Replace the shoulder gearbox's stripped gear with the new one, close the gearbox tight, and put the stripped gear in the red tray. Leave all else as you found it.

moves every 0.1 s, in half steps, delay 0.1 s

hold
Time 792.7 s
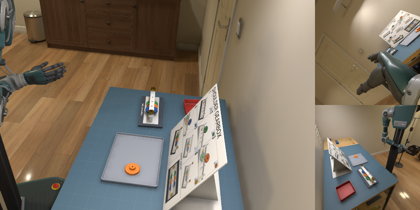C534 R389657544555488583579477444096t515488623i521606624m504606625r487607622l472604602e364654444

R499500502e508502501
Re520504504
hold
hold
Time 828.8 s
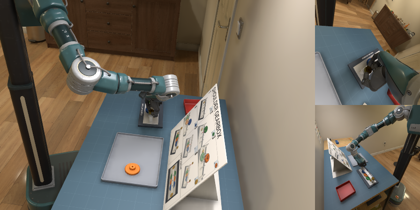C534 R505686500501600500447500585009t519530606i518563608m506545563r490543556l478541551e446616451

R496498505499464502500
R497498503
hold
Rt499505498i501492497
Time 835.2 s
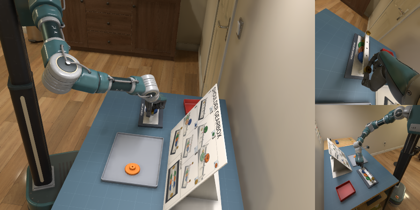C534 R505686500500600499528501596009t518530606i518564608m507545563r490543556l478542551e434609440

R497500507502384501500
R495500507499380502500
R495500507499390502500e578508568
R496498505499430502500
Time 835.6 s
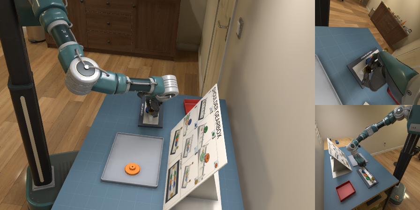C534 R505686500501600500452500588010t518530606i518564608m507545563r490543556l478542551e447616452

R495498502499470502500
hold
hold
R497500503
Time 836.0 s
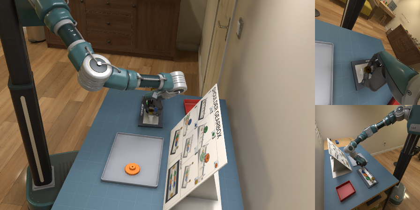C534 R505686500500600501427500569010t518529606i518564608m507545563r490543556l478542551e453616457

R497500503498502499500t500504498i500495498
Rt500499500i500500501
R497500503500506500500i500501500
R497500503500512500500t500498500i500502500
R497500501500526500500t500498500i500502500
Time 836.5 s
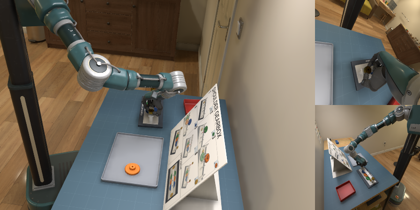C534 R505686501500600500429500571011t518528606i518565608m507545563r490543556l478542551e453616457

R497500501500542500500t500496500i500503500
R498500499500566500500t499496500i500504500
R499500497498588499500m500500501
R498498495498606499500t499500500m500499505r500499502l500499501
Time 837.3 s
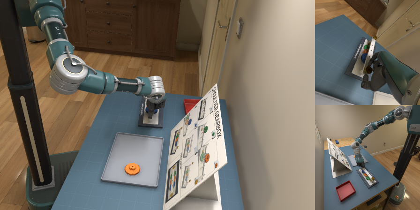C534 R504686500499600499522501598018t517524606i517569608m507544569r490541560l478540554e436608440

R497500501501574498500r500499504l501499504e474480480
R494498504501572498500m500500501r500500502e457518493
R493498506501570498500e433566511
R495500502500574500500e420598531
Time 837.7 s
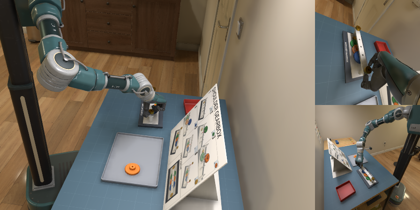C534 R505686500499600500567501574017t517524606i517569607m506544573r490540565l479539559e430605436

R496500498498588499500
R496500498498602499500
R498498499498614499500
R497500501498622499500
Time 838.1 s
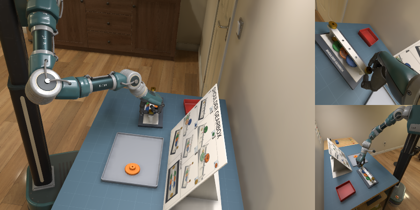C534 R504686500500600500597500525017t517524606i517569607m506544574r490540566l479539560e414627446

R497500503497626501500
R494500504499626502500
R496498505499624502500e539560653
R496500505497618501500
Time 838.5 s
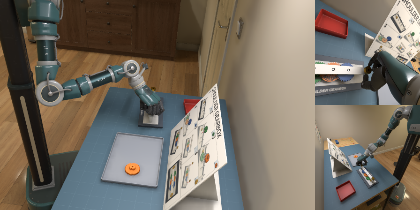C534 R504686499500600501583500444017t517524606i517569607m506544574r490540566l479539560e409648475

R497498507497582501500
hold
R495500502499508502500
R495500502
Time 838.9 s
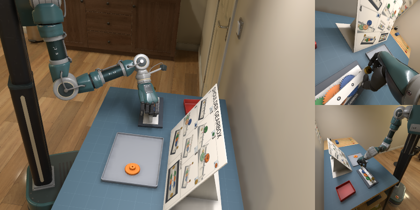C534 R504686500501600500539500408017t517524606i517569607m506544574r490540566l479539560e416654495

R497500503
Rt500505500i500495500
hold
Ri501495500
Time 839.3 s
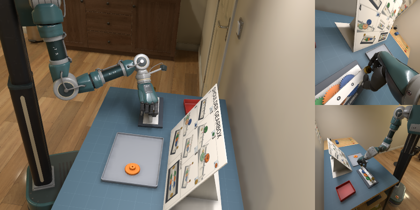C534 R503686500500600500539500408016t517525606i517568607m506544574r490540566l479539560e416654495

Ri500501500
Rt500501500i500501500
Rt500498500i500498500
Rt501501498i501494498m500500499r500500499l500500499
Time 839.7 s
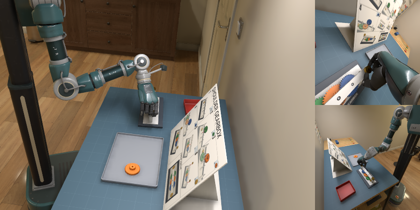C534 R503686500500600500539500408011t517529607i517567608m507544574r490540566l479539560e416654495

Rt501505497i502491496m500500497r500500497l500500497
R497498501500488500500t501507497i502490496l501500497
R499498502500464500500t500508498i501490496m500500497r500500497
R500498500500434500500m500500497r500500497l501501497e471484420
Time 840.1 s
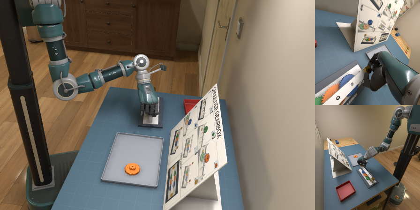C534 R503686500500600500543500410009t518530605i518564607m507544571r490540563l479539557e416653494

R500498500500410500500m500500497
R500500500500394500500t501508497m500500497r500500497l500500498
R500500500500388500500m500500497r500501497l500500498e477436360
R500500500500388500500
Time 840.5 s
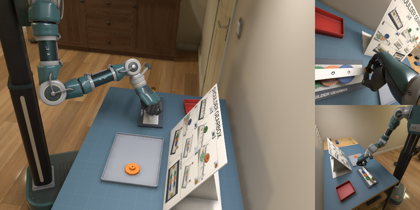C534 R504686499499600499588500453008t518530606i518563608m507544567r490540560l479540554e409648475

R501500503501388498500m500500497r500501498l500501498
R501500503503390499500
R500500504502394501500
R500500504502402501500m500501499r499501499l500501499
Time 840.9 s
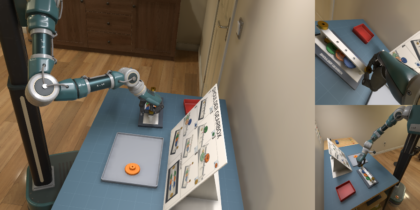C534 R504686500500600499593501537008t517530606i518563607m507544564r490541557l479541552e416623444

R501500503502414501500
R499500502502424501500
R500500500500428500500r500501499
R499500502500426500500
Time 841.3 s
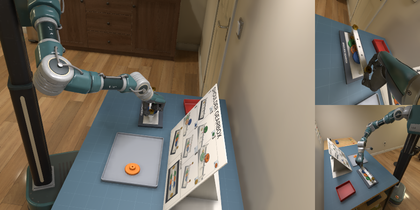C534 R504686500500600499564501577009t518530606i518563607m507545563r490542557l478541551e428608437

R498500504502420501500
R500498506504428500500
R498494506503456499500
hold
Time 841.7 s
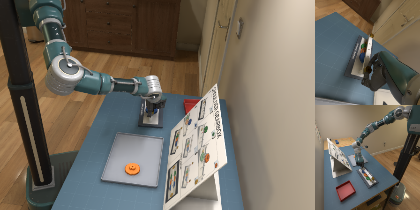C534 R505686500500600500520500598009t518530606i518563607m507545563r490543556l478541551e434610440

R497494503
hold
hold
hold
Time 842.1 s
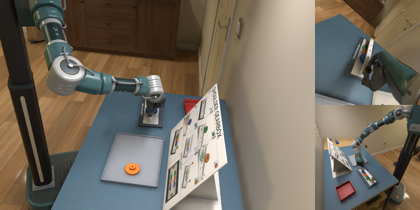C534 R505685500501600500518500598009t518530606i518563607m507545563r490543556l478541551e435610441

R497474503
R493452501500506500500
R472452499500532500500
R451470499497560501500
R444486500500564500500
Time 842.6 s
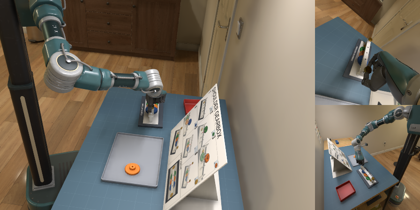C534 R503679500500600500526500597009t518530606i518563607m507545563r490543556l478541551e433604437

R452492501501556498500
R457500504502550501500e481458483
R457500508502548501500e453508489
R454500507502552501500e414558494
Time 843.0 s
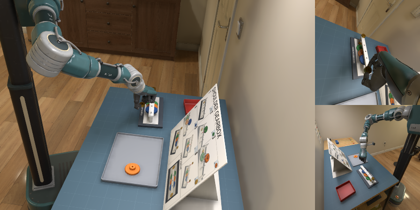C534 R493677499500600499562501579009t518530606i518563607m507545563r490543556l478541551e429588430

R452498499500554500500e389588505
R449498498498562499500e370610525
R442500499498572499500
R436508501500580500500
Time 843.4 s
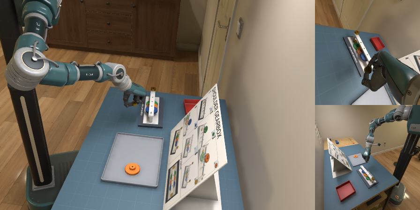C534 R484677500500600500586500551009t518530606i518563607m507545563r490543556l478541551e409604431

R435524501499580502500
R449548502497562501500
R472572505497534501500
R491586505499512502500
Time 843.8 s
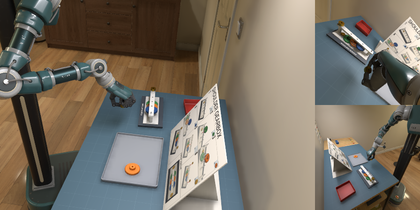C534 R472681499500600500600500501009t518530606i518563607m507545563r490543556l478541551e382626448

R501588503e495524528
R501576503e500520522
R498558504t499508496e499514517
R498536506e500510511
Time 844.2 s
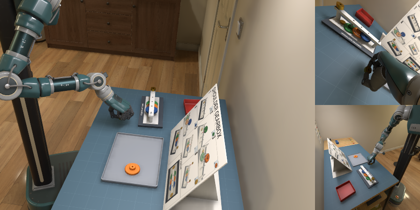C534 R471698499499600500600501496009t518530606i518563607m507545563r490543556l478541551e379632456

Re500504504
hold
hold
hold
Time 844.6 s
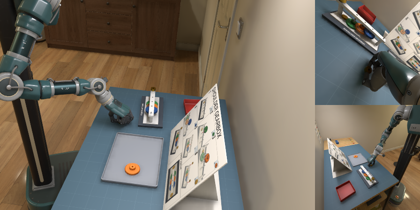C534 R471702499499600500600501496009t517531606i518563607m507545563r490543556l478541551e379634458

hold
R500500500
hold
R500502500
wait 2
Rt500504498i501495498
Rt500500501i500499500
Rt500499500i500501500
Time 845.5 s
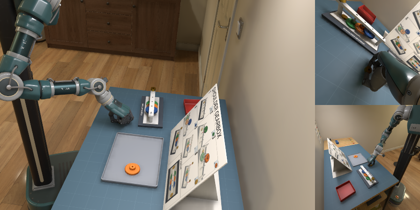C534 R471702499499600500600501496009t517531606i518564608m507545563r490543556l478541551e379634458

Rt500498500i500501500
Rt500497500i500502500
Rt500497500i500502500
Rt499494500i499506499m500499504r500500503l500500502
R501498503i499505500m500500506r500499504l500499503
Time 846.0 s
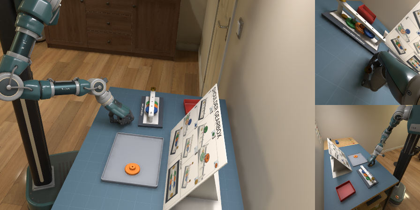C534 R471703499499600500600501496013t517527606i517567608m507545563r490543556l478541551e379634458

Rm500500506r500498507l501498506
Rm500500506
R499488502m500499505r500501503l500500503
R499470502498502499500r500500502l500500502
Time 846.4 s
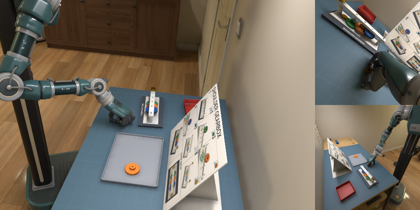C534 R471703499499600500600501496020t516522606i517571608m507544570r490541563l479539557e379634458

R499444502498506499500r500500502l500500502
R499420502500512500500m500500501e496490490
R504404506501518498500r500499501e500496496
R509400515502520496500r500499501e507510509
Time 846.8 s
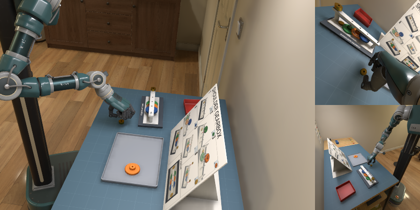C534 R471693499500600500600500492020t516522606i517571608m507544574r490541565l478539559e378633457

R523416538504524491500e515538541
R540444565505528483500e523564579
R555470586508532477500e532578609
R561484593507532479500
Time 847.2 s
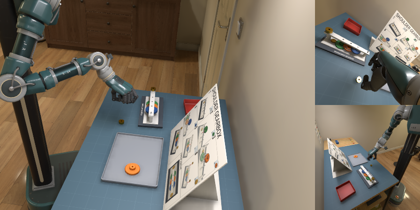C534 R476676506507600502597494476020t516522606i517571608m507544574r490540566l478540559e380639465

R562490594506534485500e566562617
R564496594504536495500e601546595
R564502594503540503500e635532581
R567510593501542513500e652518582
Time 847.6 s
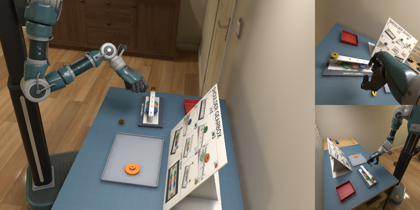C534 R489674524517598503587486453020t516522606i517571608m507544574r490540566l479540559e393652487

R566514591500542520500e645504598
R563518587501542524500e621490620
R547524570500534522500
R525534543501520513500
